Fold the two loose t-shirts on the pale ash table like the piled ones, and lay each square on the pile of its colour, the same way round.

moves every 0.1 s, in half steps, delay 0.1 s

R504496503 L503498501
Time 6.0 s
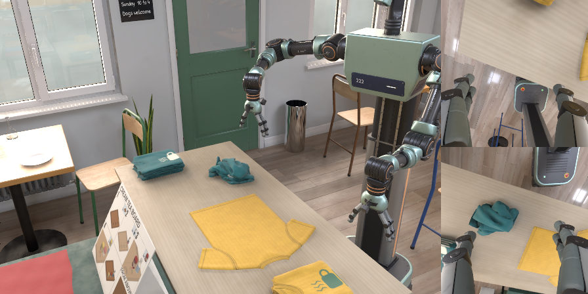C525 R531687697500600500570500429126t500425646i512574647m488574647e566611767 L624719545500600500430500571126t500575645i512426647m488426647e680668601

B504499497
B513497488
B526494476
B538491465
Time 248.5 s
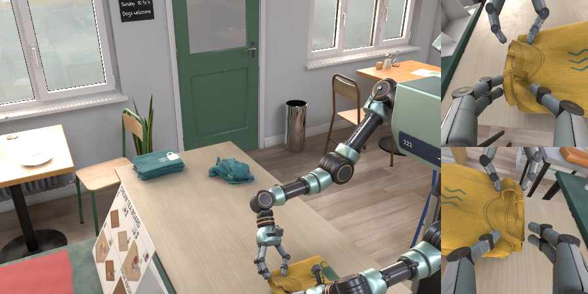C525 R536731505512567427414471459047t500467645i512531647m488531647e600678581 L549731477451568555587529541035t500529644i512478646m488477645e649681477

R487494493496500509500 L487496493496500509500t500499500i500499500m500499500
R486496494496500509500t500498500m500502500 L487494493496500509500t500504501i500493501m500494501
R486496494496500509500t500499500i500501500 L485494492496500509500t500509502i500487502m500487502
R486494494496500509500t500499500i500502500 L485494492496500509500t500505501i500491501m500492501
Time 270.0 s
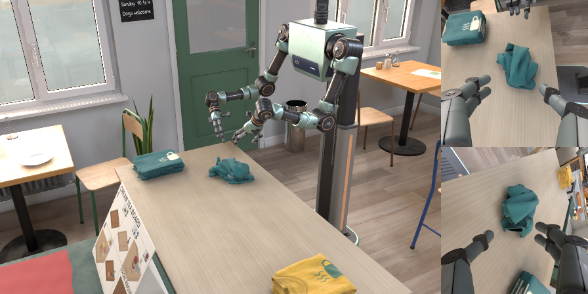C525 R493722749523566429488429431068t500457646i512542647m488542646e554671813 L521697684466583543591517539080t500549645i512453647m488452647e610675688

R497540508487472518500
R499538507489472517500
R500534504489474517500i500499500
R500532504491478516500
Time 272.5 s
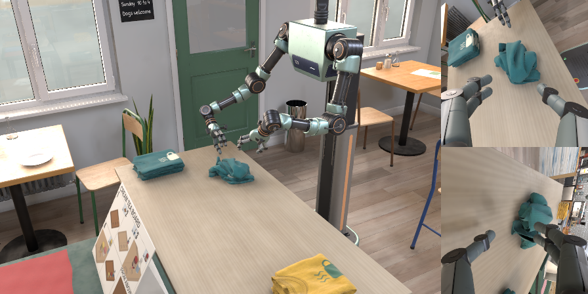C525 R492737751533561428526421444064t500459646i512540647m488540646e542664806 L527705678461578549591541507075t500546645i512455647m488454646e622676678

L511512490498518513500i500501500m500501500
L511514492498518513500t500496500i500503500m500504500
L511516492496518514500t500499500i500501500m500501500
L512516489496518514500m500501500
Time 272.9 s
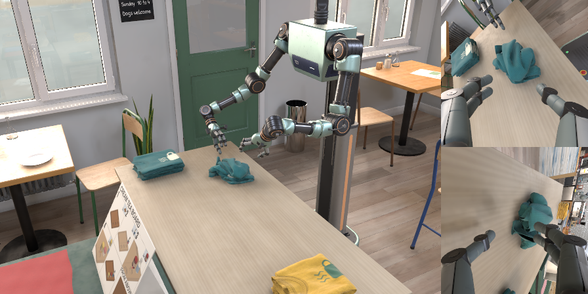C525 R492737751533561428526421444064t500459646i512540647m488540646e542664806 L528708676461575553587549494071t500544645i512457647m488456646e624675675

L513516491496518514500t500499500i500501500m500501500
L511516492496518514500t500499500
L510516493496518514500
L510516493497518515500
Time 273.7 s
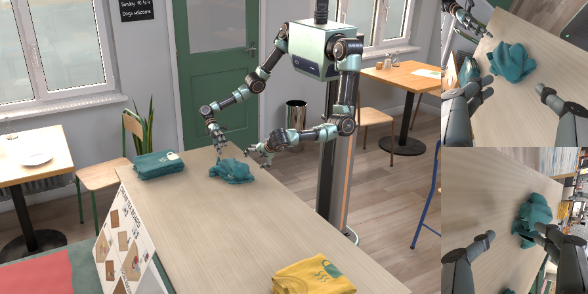C525 R492737751533561428526421444064t500459646i512540647m488540646e542664806 L533718672461570560569565468069t500544645i512457647m488457646e628674671

L512540493495528521500
L511538494494526519500m500501500
L510538497494524519500
L510536497494524519500t500496500i500503500m500503500
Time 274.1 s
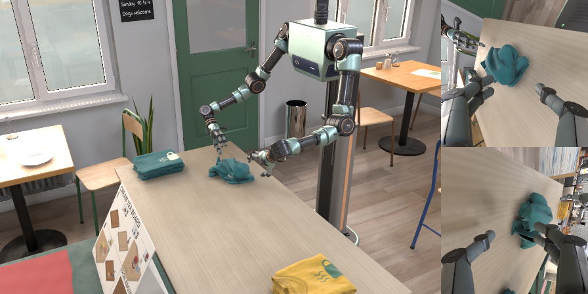C525 R492737751533561428526421444064t500459646i512540647m488540646e542664806 L535726671464567565551573454068t500543645i512458647m488458646e626674669

L508536498493522517500t500499500i500501500m500501500
L506534499495522516500t500496500i500503500m500503500
L506530499496520514500t500501500i500499500m500500501
L506526499496518514500i500499500m500500501
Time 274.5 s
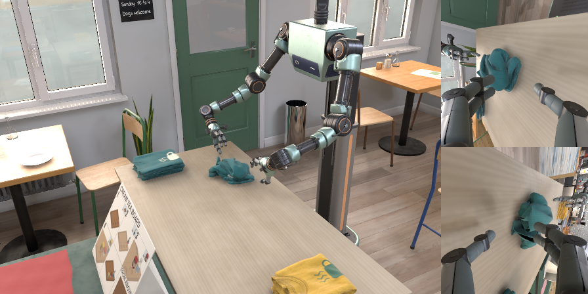C525 R492737751533561428526421444064t500459646i512540647m488540646e542664806 L536734670466565569534576445063t500540645i512460647m488460647e622673669

L505520502497514511500i500499500m500499500
L505510502
L503502501
L503498501498500501500
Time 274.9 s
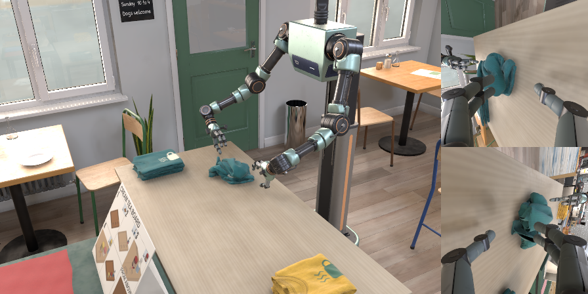C525 R492737751533561428526421444064t500459646i512540647m488540646e542664806 L537737670468564570527577442066t500542645i512459647m488459647e620672668

hold
hold
L508498507504490500500i500501500m500501500
L515500512508480498500t500499500
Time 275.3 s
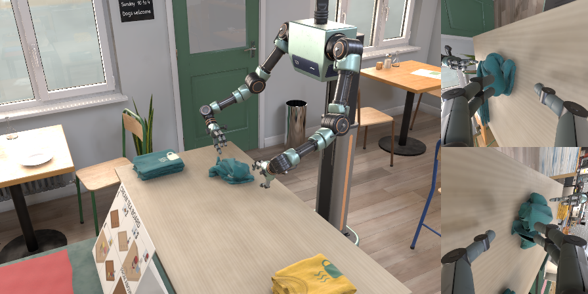C525 R492737751533561428526421444064t500459646i512540647m488540646e542664806 L537736671466563569528577443066t500542645i512459647m488459647e622673669

L524502519511470499500
L526500523512466498500
L525500521511470499500i500501500m500501500
L516500517509476500500
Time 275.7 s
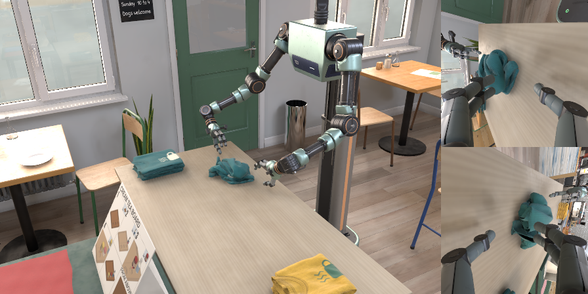C525 R492737751533561428526421444064t500459646i512540647m488540646e542664806 L541737675452559565540580457064t500541645i512460647m488460647e635675673

L513502516509478500500
L514500518509478500500
L516500517509478500500t500499500i500501500m500501500
L517500518509478500500
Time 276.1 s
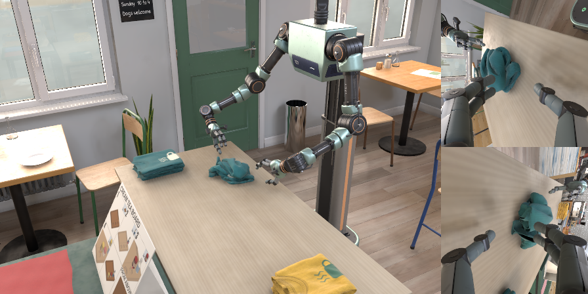C525 R492737751533561428526421444064t500459646i512540647m488540646e542664806 L543737678443556560547583469064t500541645i512460647m488460647e643676677

L514500518509476500500
L512502519509476500500
L510502519509478500500
L509502522508478498500
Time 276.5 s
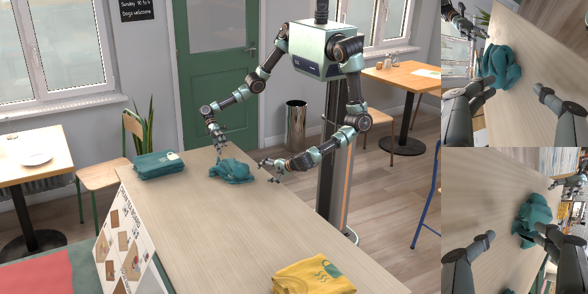C525 R492737751533561428526421444064t500459646i512540647m488540646e542664806 L545738681434552554551584482063t500540645i512461647m488461647e650676682

L509502522506478499500
L509502520507478501500t500499500i500501500m500501500
L509502520509478500500
L506502520509478500500
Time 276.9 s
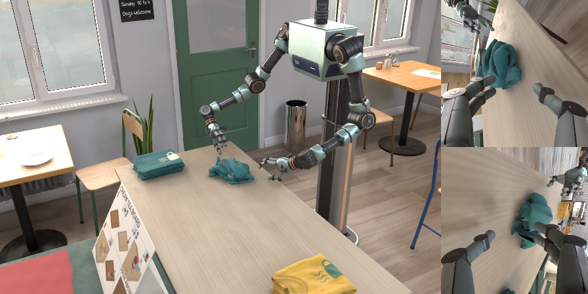C525 R492737751533561428526421444064t500459646i512540647m488540646e542664806 L547738685426550545554584495062t500540645i512461647m488461647e656675689

L506502520506480499500
L504502520506480499500
L505504527511474499500
L507504530511468499500t500499500i500501500m500501500
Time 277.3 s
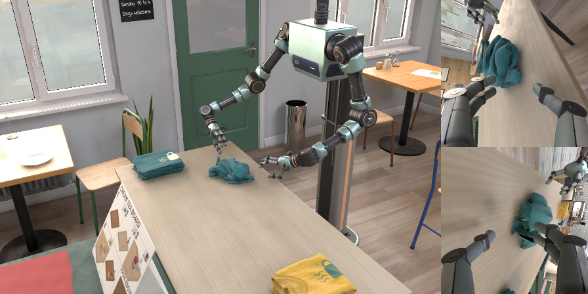C525 R492737751533561428526421444064t500459646i512540647m488540646e542664806 L547739690420548536554583509061t500540645i512461647m488461647e659675697

L507504530511470499500
L505504527509474500500
L503502514504484500500
R502498499 L502498504503494501500
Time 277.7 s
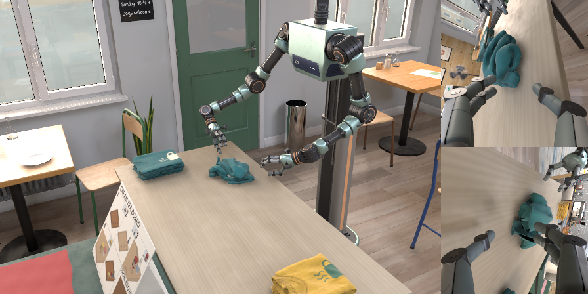C525 R492737751533561428526421444064t500459646i512540647m488540646e542664806 L548740694415547523552582524060t500539645i512462647m488462647e661673707

L502498499
hold
L500498500499500498500t500499500i500501500m500501500
R505490502499506498500 L494488494499498494500
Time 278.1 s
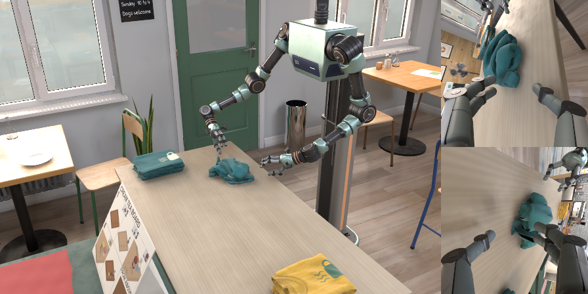C525 R492737751533561428526421444064t500459646i512540647m488540646e542664806 L548740694415547524552582524060t500539645i512462647m488462647e661673707

R509482504498512496500 L489478488501496488500
R513476507496518493500 L484472483500496482500t500496499i500503499m500503499
R514472506495522491500t500501500i500499500m500499500 L482470478498494479500t500499500i500501500m500501500
R518470504495524491500 L477466474499492476500t500496500i500503500m500503500
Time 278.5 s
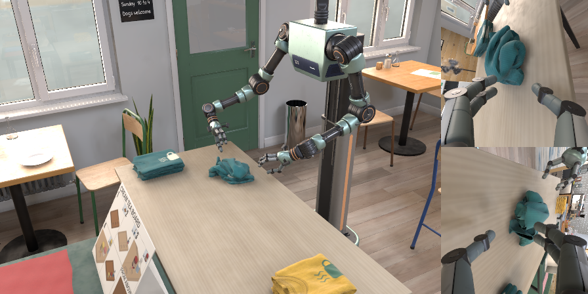C525 R494733752527559424515419443064t500459646i512540647m488540646e550669812 L545735691420557521560576525055t500536645i512464646m488464646e660674708

R518468504495526491500 L476464472500492475500t500499500
R521466505494528489500t500504500i500497500m500497500 L472464469499492473500t500496500i500503500m500503500
R522466504492528489500t500501500i500499500m500499500 L470466468498492471500t500499500
R524466503492530489500t500504500i500497500m500497500 L465468469498490470500t500496500i500503500m500503500
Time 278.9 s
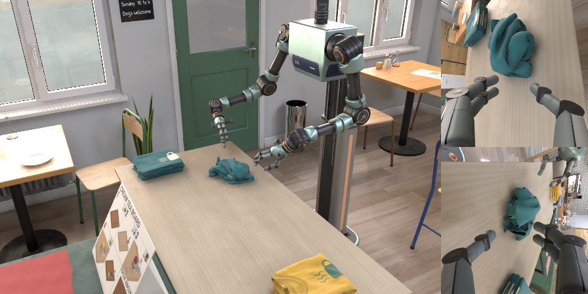C525 R497726753516554418499417445060t500461646i512538647m488538646e562673821 L539729685431571516572563528050t500534645i512466647m488466647e652676706

R526466502493532488500t500499500i500500499m500500501 L463472468498490470500t500499500i500502500m500502500
R530468500493532488500i500500499m500500501 L458476468498490470500t500497500i500503500m500503500
R531470499491534487500i500501500m500501500 L456480469499490469500t500499500i500502500
R532472497491534487500 L457486471498492471500t500497500i500502500m500503500
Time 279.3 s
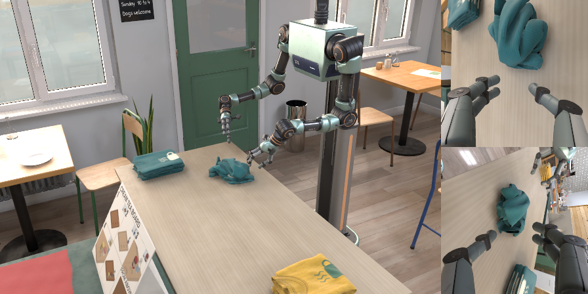C525 R502720753501549413479415452060t500461646i512538646m488538647e575674830 L531724678448584511582547533046t500532645i512469647m488469647e634678704

R533474494493536486500 L455488470498492471500t500500501i500501500m500501500
R533478494493534488500 L456492471499492473500t500497499i500503499m500503499
R535480493493532488500 L456494473499492476500t500499500i500501500m500501500
R532482492492530489500 L460496476497494477500t500496499i500503499m500503499
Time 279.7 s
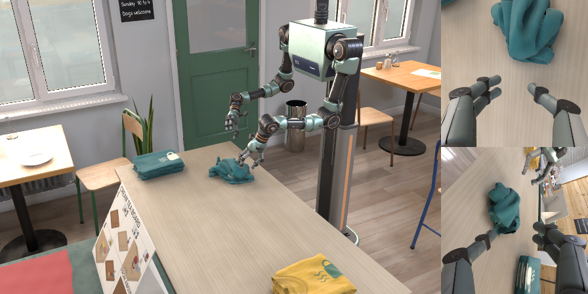C525 R508715752484546413460416463061t500461646i512539646m488538647e589673835 L521723672464593508587530538041t500529645i512471646m488471646e615676698

R530484493493526490500 L464496478498494479500t500500501i500501500m500501500
R527486495495524491500 L467496481500494482500t500498500i500502500m500502500
R520486496496520493500 L474498484500496487500t500501501i500500501m500500501
R514490497498512496500 L485498490500498491500t500501500
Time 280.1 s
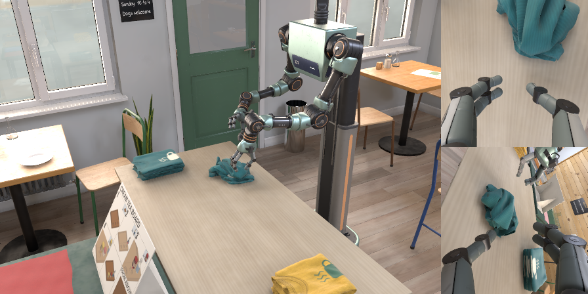C525 R513712750471544415449418475061t500461646i512539646m488538647e600672835 L514723668477597506589519541039t500528645i512472646m488473646e602672693

R506496499 L496498497t500501500
hold
hold
hold
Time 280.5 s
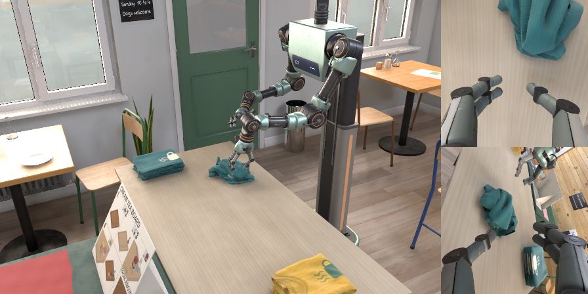C525 R514712750470544415448418476061t500461646i512539646m488538647e601672835 L514723668479598505589517541040t500529646i512472647m488472647e600671693

hold
R502500499
hold
hold
R502498499
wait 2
B500497500
